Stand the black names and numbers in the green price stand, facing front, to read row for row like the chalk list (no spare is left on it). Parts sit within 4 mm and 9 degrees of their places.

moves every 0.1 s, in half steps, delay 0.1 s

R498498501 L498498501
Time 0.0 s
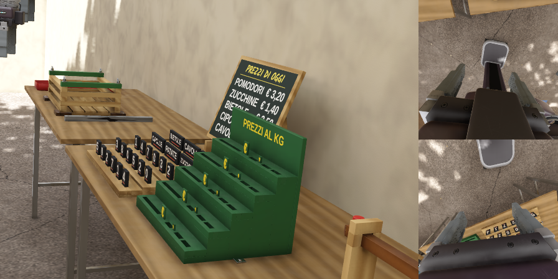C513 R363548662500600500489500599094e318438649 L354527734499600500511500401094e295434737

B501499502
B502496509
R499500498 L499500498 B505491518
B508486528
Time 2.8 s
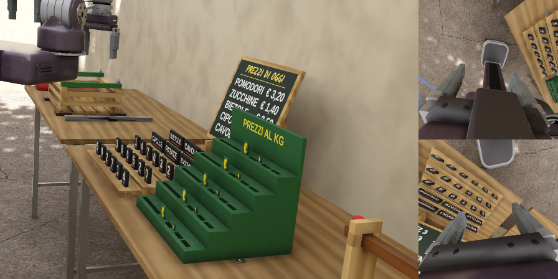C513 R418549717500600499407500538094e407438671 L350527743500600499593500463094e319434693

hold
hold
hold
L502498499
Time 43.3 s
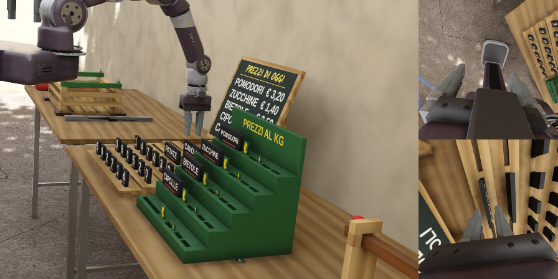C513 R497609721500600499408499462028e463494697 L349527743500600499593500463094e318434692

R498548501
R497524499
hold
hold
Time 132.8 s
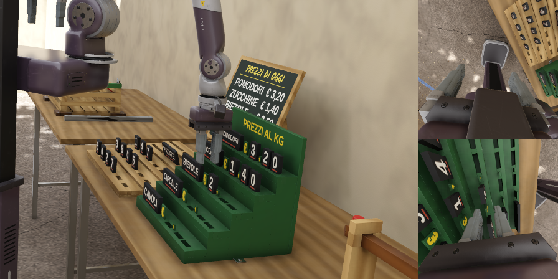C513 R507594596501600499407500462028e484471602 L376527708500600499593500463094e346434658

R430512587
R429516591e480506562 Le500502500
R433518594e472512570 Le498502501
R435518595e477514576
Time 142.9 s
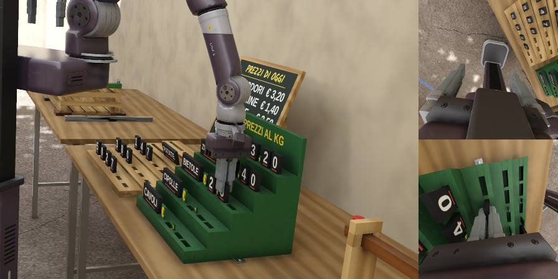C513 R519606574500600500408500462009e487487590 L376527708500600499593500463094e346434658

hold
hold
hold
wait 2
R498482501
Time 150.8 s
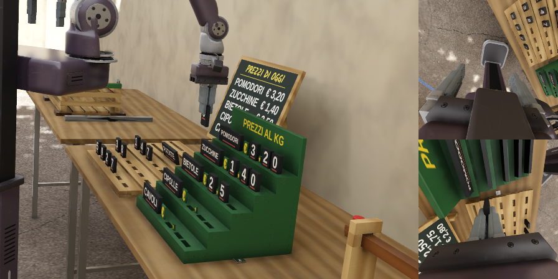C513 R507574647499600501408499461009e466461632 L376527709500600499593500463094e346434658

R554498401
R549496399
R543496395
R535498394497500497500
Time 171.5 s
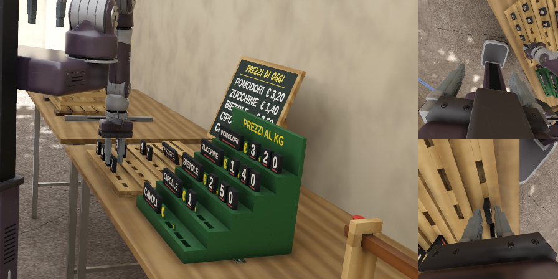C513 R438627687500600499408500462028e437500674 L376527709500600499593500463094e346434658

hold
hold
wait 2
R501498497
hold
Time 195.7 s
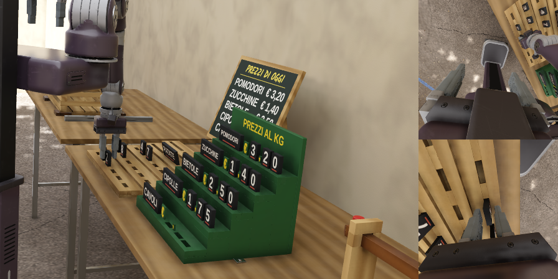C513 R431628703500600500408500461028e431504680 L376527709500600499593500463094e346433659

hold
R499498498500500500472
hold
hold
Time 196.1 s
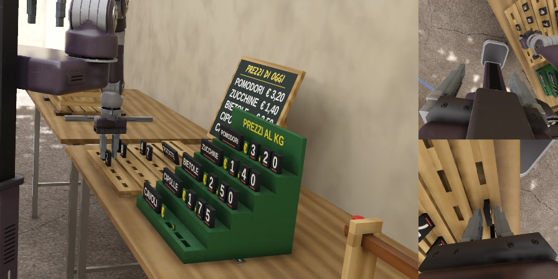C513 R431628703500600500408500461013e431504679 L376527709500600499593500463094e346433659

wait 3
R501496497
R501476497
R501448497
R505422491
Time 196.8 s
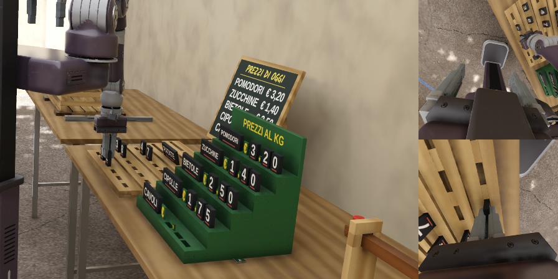C513 R431626703500600500408500461009e431502679 L376527709500600499593500463094e346433659

R511404480500500500500
R524408461
R543430439
R559456421
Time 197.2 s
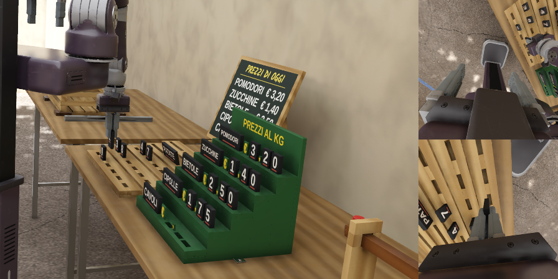C513 R434607699500600501408500461009e433485672 L376527709500600499593500463094e346433659

R565478411e543470450
R567490406
R567492406
R567492406
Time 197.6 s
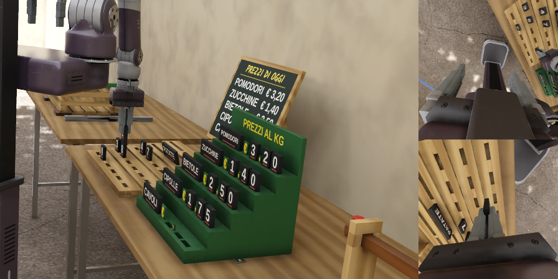C513 R447601681499600501408500461009e442476661 L376527709500600499593500463094e346433659

R567492406
R566492404
R566492404
R563492401e557488446 Le502500499
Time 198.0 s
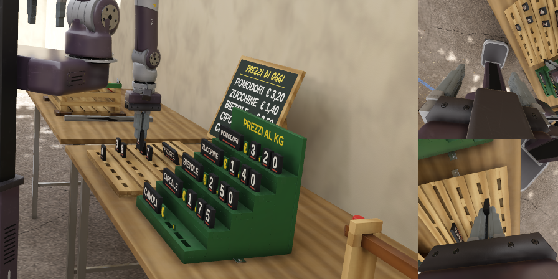C513 R461599662499600501408500461009e453473649 L376527709500600499593500463094e346433659

R559494397497500497500e568486452 Le498500501
R553494395e564488442
R547492395e550492427 Le499504498
R547488395
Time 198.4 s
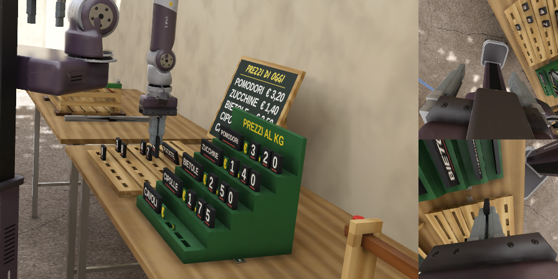C513 R473598640500600500408500461009e468470637 L376527708500600499593500463094e346433659

R545486392
R538484390
R534486390
R528486388496500500500
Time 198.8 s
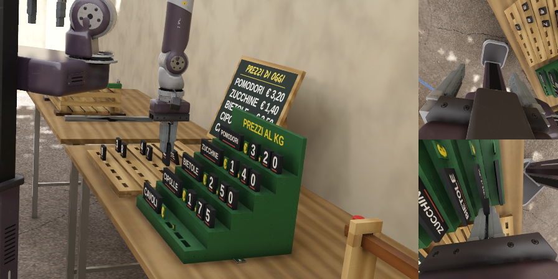C513 R482596618500600502408501461009e476468617 L376527708500600499593500463094e346434658

R524488388
R519494391
R513502393
R510530410
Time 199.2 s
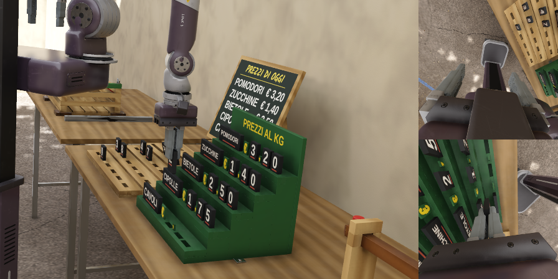C513 R487594595500600501408501461009e480467597 L376527708500600499593500463094e346434658

R507568433
R505590458
R504594479
R501578493
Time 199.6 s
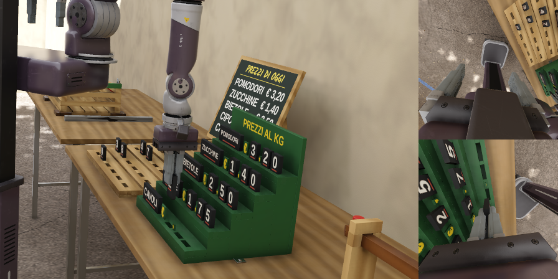C513 R489608580500600501408500462009e482480584 L376527708500600499593500463094e346434658

R499550498
R499526498
hold
R498502501
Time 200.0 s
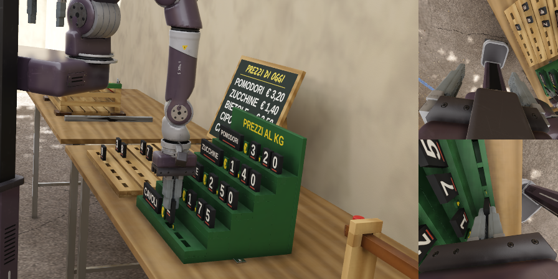C513 R489620579500600500408500461009e481493584 L376527708500600499593500463094e346434658

hold
hold
hold
R496498502
R495498504
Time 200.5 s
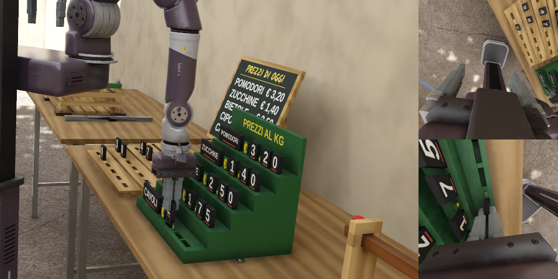C513 R489621579500600500408500461009e481493584 L377527708500600499593500463094e346434658

hold
hold
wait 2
R499500503
R499502503
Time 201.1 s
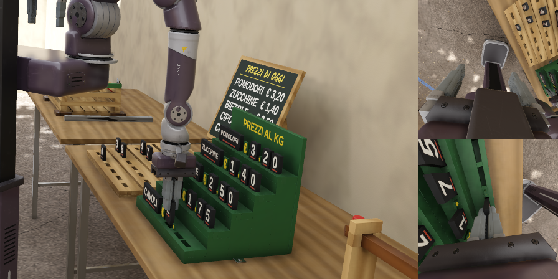C513 R489621579500600500408500461009e481493584 L376527708500600499593500463094e346434658

R499506503
R499508503
R498508501
R498508501
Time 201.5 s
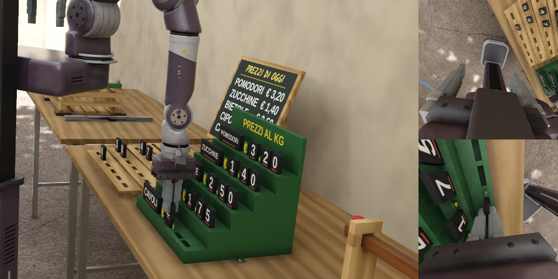C513 R489622580500600500408500461009e481495584 L376527708500600499593500463094e346434658

R498508501
R498510501
R498510501
R498506501
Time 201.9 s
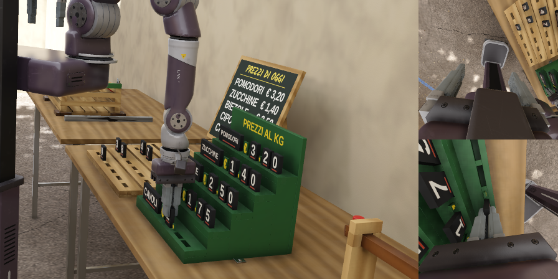C513 R489625580500600500408500461009e481497584 L376527708500600499593500463094e346434658

R498502501
hold
hold
R498498501500500500519
hold
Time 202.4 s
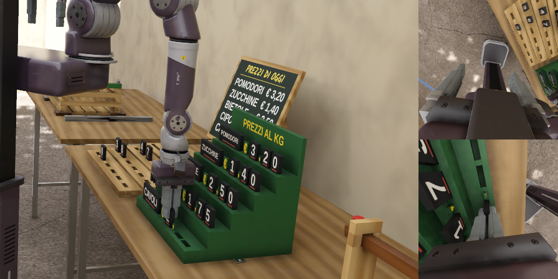C513 R489626580500600500408500461009e481498584 L376527708500600499593500463094e346434658

hold
hold
hold
R498494501
R499488503
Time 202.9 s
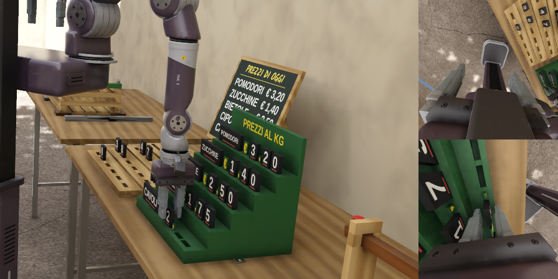C513 R489626580500600500408500461028e481498584 L376527708500600499593500463094e346434658

R497462503
R497432508
R492422536
R487430569
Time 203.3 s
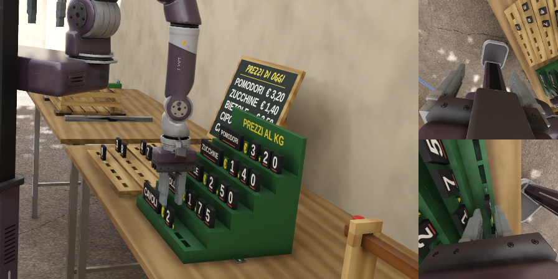C513 R489615581500600500408500462028e480490585 L377527708500600499593500463094e346434658

R483450593
R481470608
R480486612
R479494613
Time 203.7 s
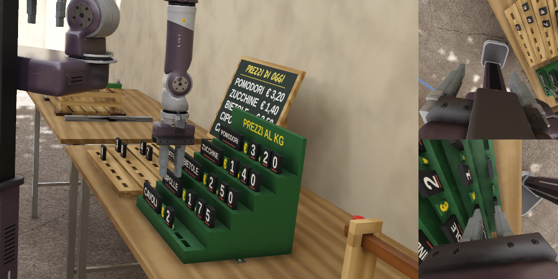C513 R486606601500600499408500462028e476479602 L376527708500600499593500463094e346434658

R479498615
R479500615
R479500613
R477500614
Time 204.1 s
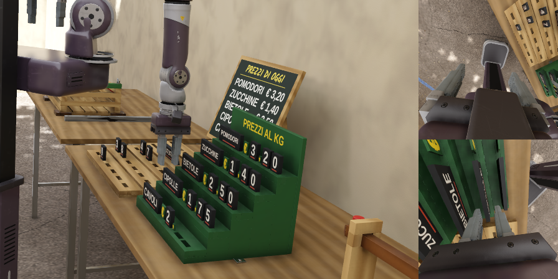C513 R482605625500600498408499462028e471479622 L376527708500600500593500463094e346434658

R477502614504500500500
R474502613
R473502609
R470502608e501500603 Le500498500
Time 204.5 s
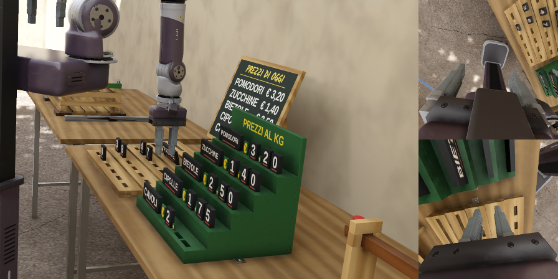C513 R478605649500600499408500462028e468478641 L376527709500600499593500463094e346434658

R465502608e491502596
R460502606e470506579 Le500498500
R456500608
R453498609
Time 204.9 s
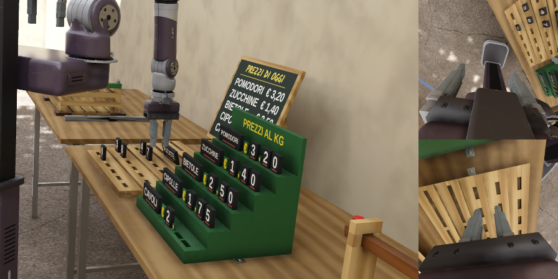C513 R472606673500600499408500462028e464479659 L377527709500600499593500463094e346434658

R449498605
R446498599
R442498599
R438500596
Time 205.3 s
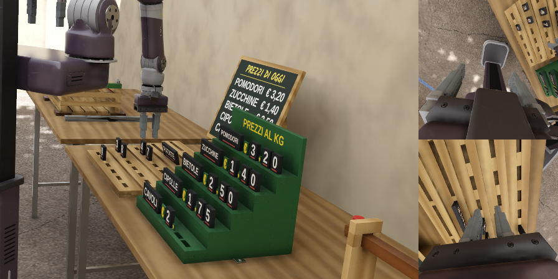C513 R462606695501600499408500462028e453482671 L376527709500600499593500463094e346433659

R433502594
R429506591
R431522586
R439540578503500503500
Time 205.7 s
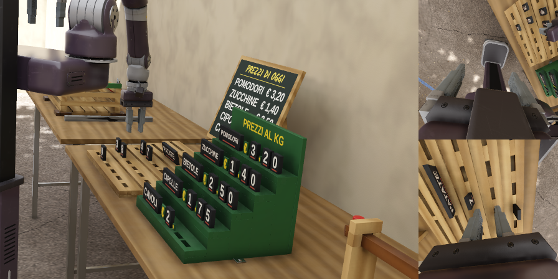C513 R448607715501600499408501462028e443487680 L376527709500600499593500463094e346433659

R456562557
R475578531
R488568512
R496546502
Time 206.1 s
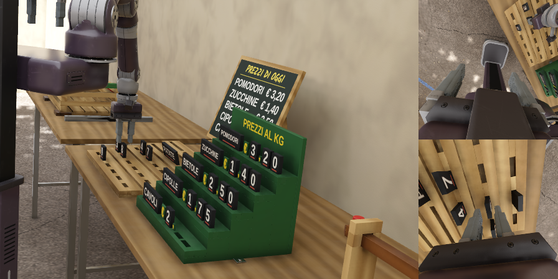C513 R440622726500600499408500462028e437503688 L376527709500600499593500463094e346433658

R500522500
hold
hold
hold
hold
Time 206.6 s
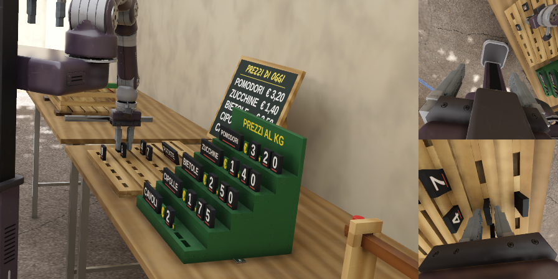C513 R440626726500600500408500462028e437508689 L376527709500600499593500463094e346433658

R501500497
R500500496
hold
hold
R501498497500500500472
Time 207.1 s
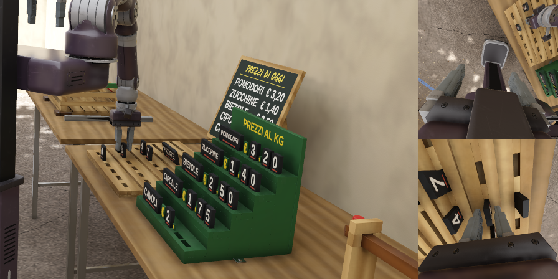C513 R440626726500600500408500462028e437508689 L376527709500600499593500463094e346433658

hold
hold
hold
hold
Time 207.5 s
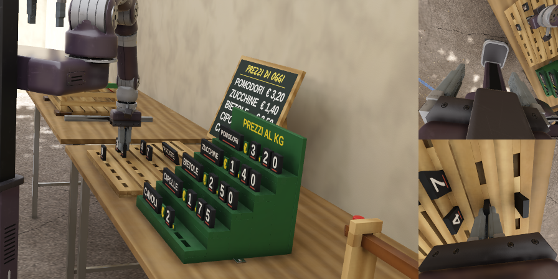C513 R440626726500600500408500462009e437508689 L376527709500600499593500463094e346433658

R499492498
R499480498
R500452496
R504422489
R516414467
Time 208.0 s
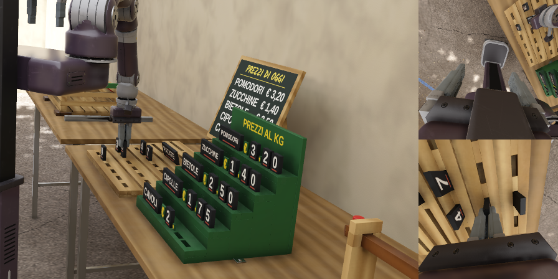C513 R440621726500600501408500462009e437504688 L376527709500600499593500463094e346433658

R530422440
R544450418
R551476404
R555488398497500499500
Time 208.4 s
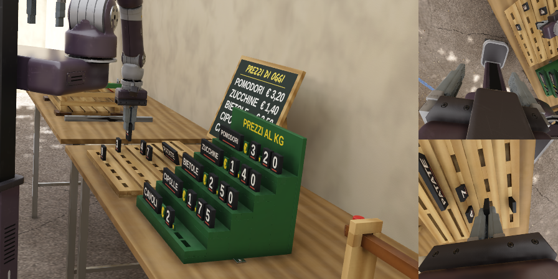C513 R446606715500600501408500462009e441486681 L376527709500600499593500463094e346433658

R555492398
R554492396
R552490397
R554490396
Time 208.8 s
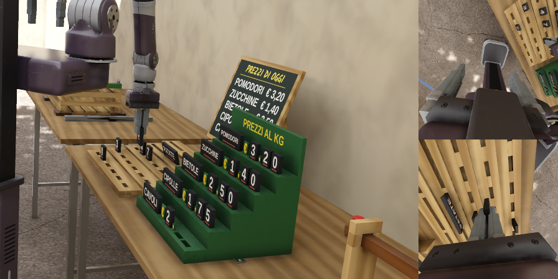C513 R457603694499600501408500461009e450479671 L376527709500600499593500463094e346433659

R554492396
R554492396
R552492397e544488432 Le501500502
R551492395e540492423
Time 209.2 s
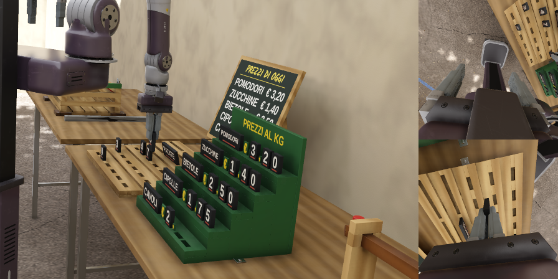C513 R469601672499600501408500462009e460475659 L376527709500600499593500463094e346433659

R551490394e530492416 Le499502498
R547490391e530492421
R544490392e534492425
R541492391e532492426
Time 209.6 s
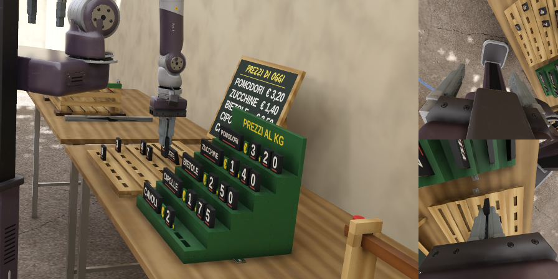C513 R480599650499600501408500461009e467473641 L376527709500600499593500463094e346434658

R536492389497500497500e525494425
R533492388e520494423
R528490388
R526490387
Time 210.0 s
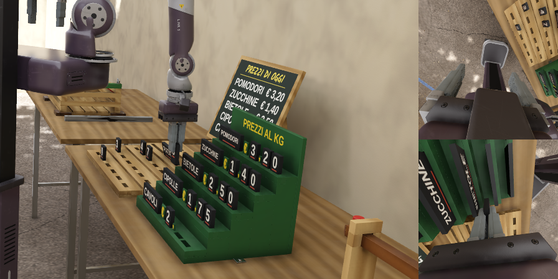C513 R488598627500600501408500461009e472472624 L376527709500600499593500463094e346433659

R522490384
R516490385
R514488386
R510490386
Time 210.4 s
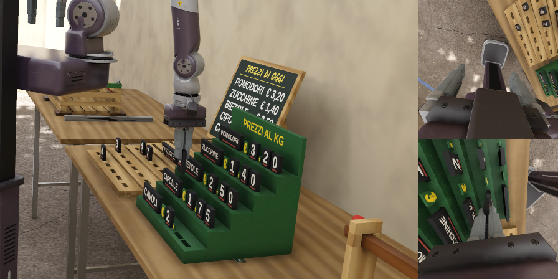C513 R493596603500600501408501461009e472471607 L376527708500600499593500463094e346433659

R508490387
R506498387
R504510393
R502542413
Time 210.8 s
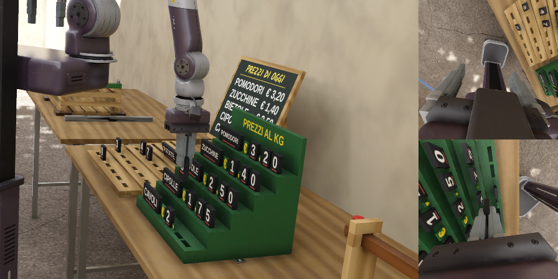C513 R495595579500600501408501461009e471472593 L376527708500600499593500463094e346433659

R501576440
R501594464
R501594482
R499574494497500499500
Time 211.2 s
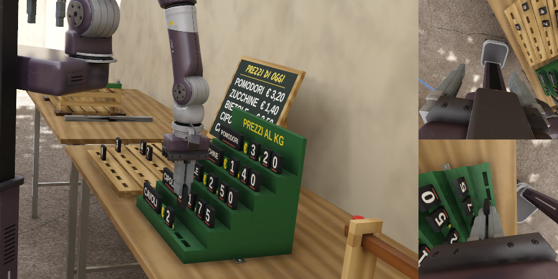C513 R495609565500600501408500461009e475486581 L376527708500600499593500463094e346433659

R498548501
R497522503
hold
hold
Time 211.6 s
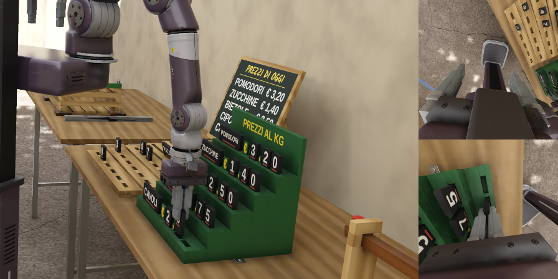C513 R495621564500600500408500461009e477496579 L376527708500600499593500463094e346433659

hold
hold
hold
hold
R497498503
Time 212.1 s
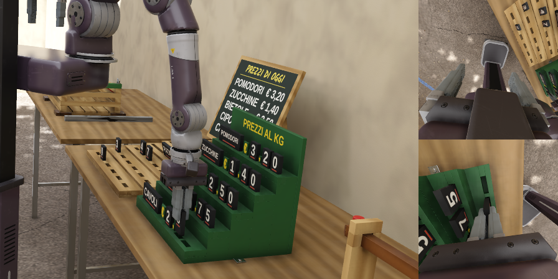C513 R495621564500600500408500461009e477497579 L377527708500600499593500463094e346433659

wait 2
R498498501
hold
R498500501
R498504501
R497508499
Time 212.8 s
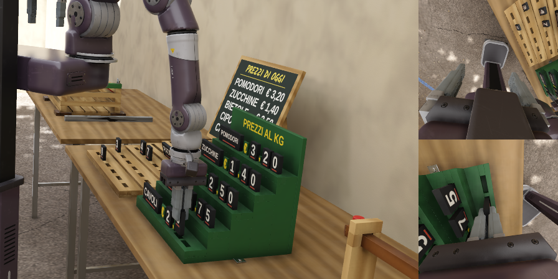C513 R495621565500600500408500461009e477497579 L376527708500600499593500463094e346433659

R497510499
R498508501
R498508501
R499510503
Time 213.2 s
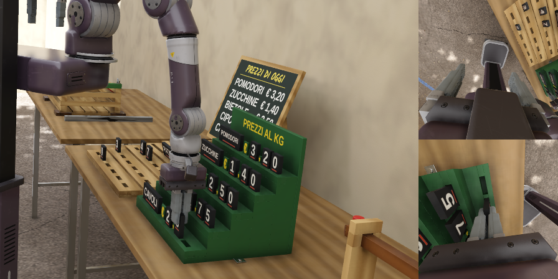C513 R495623564500600500408500461009e478499578 L376527708500600499593500463094e346433659

R499510503
R498510501
hold
hold
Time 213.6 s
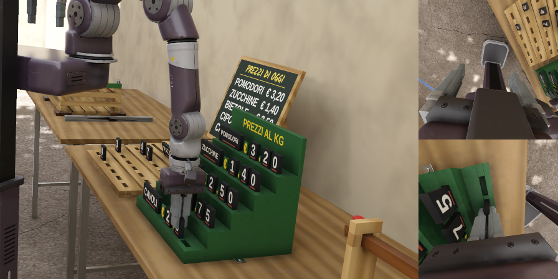C513 R495626565500600500408500461009e478501578 L376527708500600499593500463094e346433659

R500500500500500500519
hold
hold
hold
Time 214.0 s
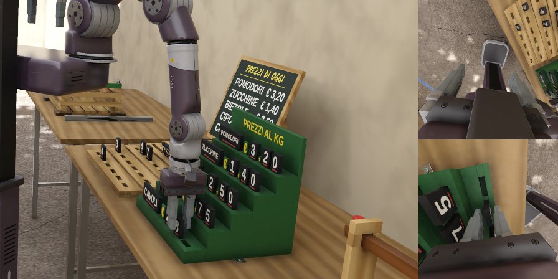C513 R495626564500600501408500461028e478502578 L376527708500600499593500463094e346433659

hold
R497490503
R497480503
R498454505
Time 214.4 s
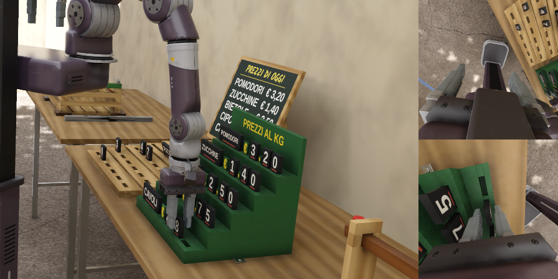C513 R495625565500600500408500461028e478501578 L376527708500600499593500463094e346433659

R496426515
R492420541
R487434574
R483456598
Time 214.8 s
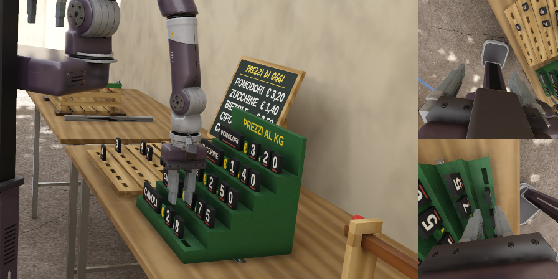C513 R494611570500600500408500461028e476488583 L376527708500600500593500463094e346433659

R483476609
R482490611
R480498612e502490576
R476500612e481500583 Le499504498
